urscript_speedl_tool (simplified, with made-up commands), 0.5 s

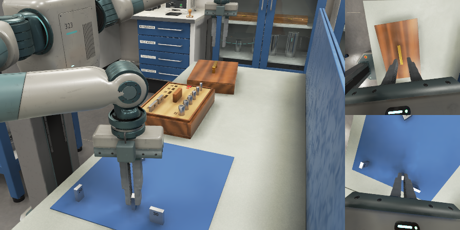R -83 454 504, 0 100 0, 100 0 -5, 8. L 198 320 1304, 0 100 0, 97 0 -23, 32. Base. Camera 484, 0 45 89, 100 0 0

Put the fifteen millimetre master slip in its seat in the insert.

right: speedl(in_tool([0.059, 0.009, -0.089, 0.00, 0.00, 0.03]), a=5)
right: rq_move(254)
left: speedl(in_tool([0.000, 0.000, 0.000, 0.00, 0.00, 0.00]), a=5)
left: rq_move(192)
set_base([0.000, 0.000, 0.000])
